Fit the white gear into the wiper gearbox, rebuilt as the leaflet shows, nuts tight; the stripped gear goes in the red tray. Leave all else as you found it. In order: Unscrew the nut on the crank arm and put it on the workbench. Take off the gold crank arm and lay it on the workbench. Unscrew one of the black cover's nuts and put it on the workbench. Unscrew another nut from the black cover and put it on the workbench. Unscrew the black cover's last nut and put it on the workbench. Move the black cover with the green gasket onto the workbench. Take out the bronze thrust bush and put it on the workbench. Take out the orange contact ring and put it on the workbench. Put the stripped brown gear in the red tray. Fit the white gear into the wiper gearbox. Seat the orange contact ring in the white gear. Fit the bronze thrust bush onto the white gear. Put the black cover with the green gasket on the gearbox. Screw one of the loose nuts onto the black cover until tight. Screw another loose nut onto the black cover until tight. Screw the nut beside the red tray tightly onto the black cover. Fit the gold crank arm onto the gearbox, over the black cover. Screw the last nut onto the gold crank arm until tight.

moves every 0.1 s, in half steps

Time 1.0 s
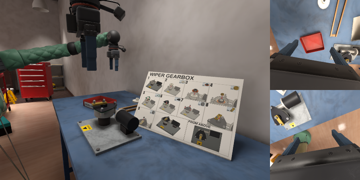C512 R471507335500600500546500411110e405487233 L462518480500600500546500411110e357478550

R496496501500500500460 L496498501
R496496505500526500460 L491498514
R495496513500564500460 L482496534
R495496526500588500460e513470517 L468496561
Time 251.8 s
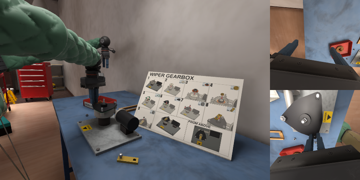C512 R451554403500600500433500426012e444485277 L433518541500600500546500411110e313485576

R499498497500604500500
R497498497501606498500e502488511
R497498497498604499500
R497498497498604499500
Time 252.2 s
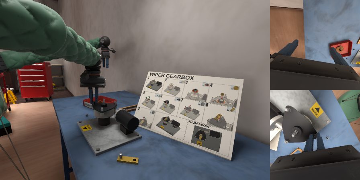C512 R451554403500600500400500497012e444482277 L433518541500600500546500411110e313485576

R497498497500606500500e504492514
R497498497500604500500
R497498497498602499500e505488517
R496498499498604499500
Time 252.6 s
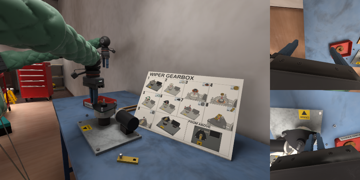C512 R451554403500600500421500561012e443480278 L433518541500600500546500411110e313485576

R496498499500604500500e504488514
R496498499500606500500
R497498497500604500500e505492517
R496498499500604500500
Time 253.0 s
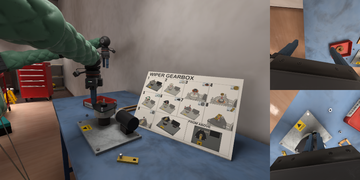C512 R451554403500600500498500600012e443478278 L433518541500600500546500411110e313485576

R496498499499602502500e505488517
R496498499499604502500
R496498499500604500500e503486516
R496498499500604500500
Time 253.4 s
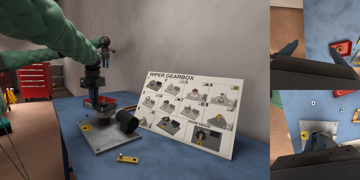C512 R451554403500600501569499572012e442475279 L433518541500600500546500411110e313485576

R496498499500598500510
R496498499499562502500
hold
hold
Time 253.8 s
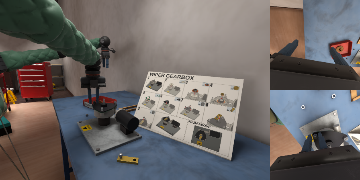C512 R451554403500600500591500541022e442474279 L433518541500600500546500411110e313485576

R500496500500492500500
R498496499500454500500e506500513
R498498499501416498500
R498498499501398498500
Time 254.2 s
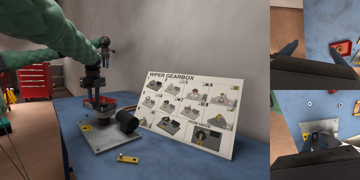C512 R451554403500600500566500575022e442474279 L433518541500600500546500411110e313485576

R498498499500392500500e510514508
R498496499500392500500
R498496499500392500500e509512510
R498498499500394500500
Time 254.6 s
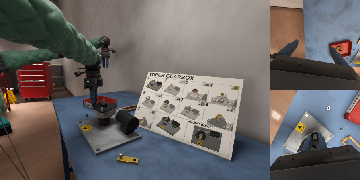C512 R451554403500600500491500600022e443477278 L433518541500600500546500411110e313485576

R498498499500394500500e508512507
R498498499500394500500
R498496499500394500500e508512507
R498496499500392500500
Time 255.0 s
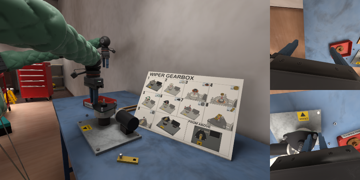C512 R451554403500600500422500563022e443480278 L433518541500600500546500411110e313485576

R496498499500392500500e508512507
R496498499500392500500
R498496499500392500500e508512507
R498498499500394500500
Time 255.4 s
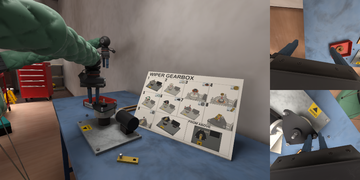C512 R451554403500600500400500497022e444482278 L433518541500600500546500411110e313485576

R498498499500394500500e507510509
R498498499502392501500
R498496499502394501500e506510508
R498498499500394500500
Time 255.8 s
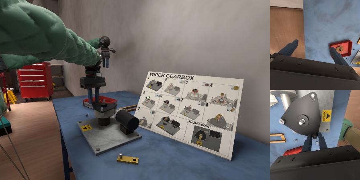C512 R451554403500600500440500420022e444484277 L433518541500600500546500411110e313485576

R498496499500392500500e508508513
R498498499500392500500
R498496499500392500500
R498498499500394500500e507510509
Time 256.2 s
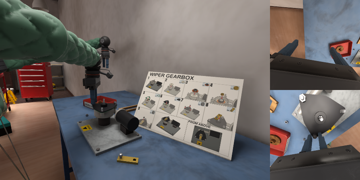C512 R451554403500600500518500402022e445487277 L433518541500600500546500411110e313485576

R498498499500394500500
R498496499500394500500e507508511
R498498499500400500500
R498498499500440500500
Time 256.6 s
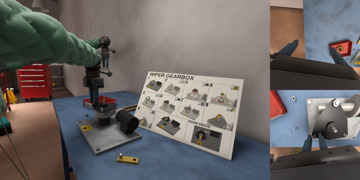C512 R451554403500600500579500439022e445488277 L433518541500600500546500411110e313485576

R496498499500478500500
hold
R498496499500500500486
hold
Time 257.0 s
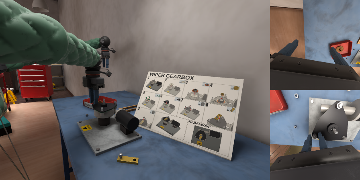C512 R451554403500600500581500442022e445489277 L433518541500600500546500411110e313485576

hold
R497498501
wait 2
R498498499501500498495
hold
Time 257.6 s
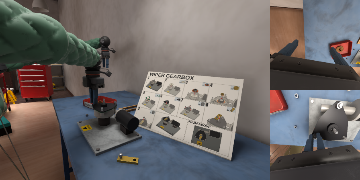C512 R451554403500600500581500442012e445489277 L433518541500600500546500411110e313485576

hold
R498498499500544500500e505496510
R498498499500590500500
R498498499500608500500e504492512
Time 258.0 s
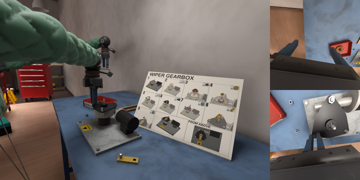C512 R451554403500600500558500418012e445488277 L433518541500600500546500411110e313485576

R498498499500604500500
R498498499500608500500e504492512
R498498499500608500500
R499498497500608500500e504494512
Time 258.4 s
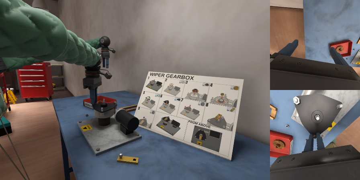C512 R451554403500600500482500402012e444486277 L433518541500600500546500411110e313485576

R499498497500608500500
R499498497498608499500e505492510
R499498497498608499500
R499498497500606500500e504490514
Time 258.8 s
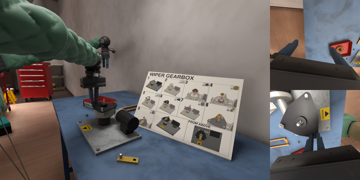C512 R451554403500600500423500437012e444484277 L433518541500600500546500411110e313485576

R499498497500608500500
R497498497498606499500e504488512
R497498497498606499500
R497498497498608499500e504488512
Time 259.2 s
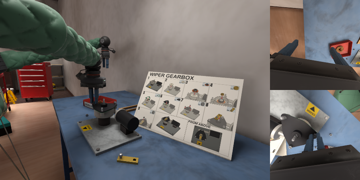C512 R451554403500600500403500523012e444482278 L433518541500600500546500411110e313485576

R497498497500604500500
R497498497500604500500e504492512
R497498497500606500500
R497498497498606499500e504486512
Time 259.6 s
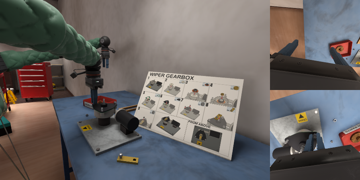C512 R451554403500600501448500585012e443479278 L433518541500600500546500411110e313485576

R495498496497608501500
R494498498499606502500e504490512
R494498498500606500500
R494498498500604500500e504488514
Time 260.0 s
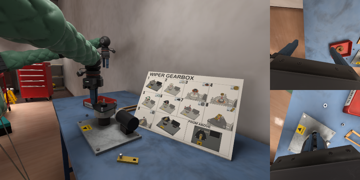C512 R451554403501600500526500596012e443477278 L433518541500600500546500411110e313485576

R496498499499606502500
R496498499499608502500e504486514
R496498499500600500510
R496498499500564500500
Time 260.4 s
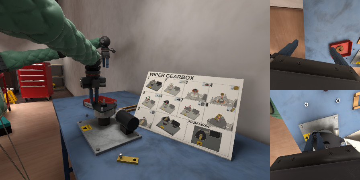C512 R451554403500600500587500550012e442474279 L433518541500600500546500411110e313485576

hold
hold
R497496501500492500500
R497496501500456500500
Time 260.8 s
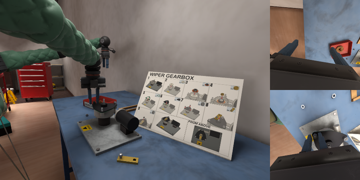C512 R451554403500600500590500543022e442474279 L433518541500600500546500411110e313485576

R498498499500416500500e509510512
R499498497500396500500
R498496499500394500500e509514510
R498498499500396500500
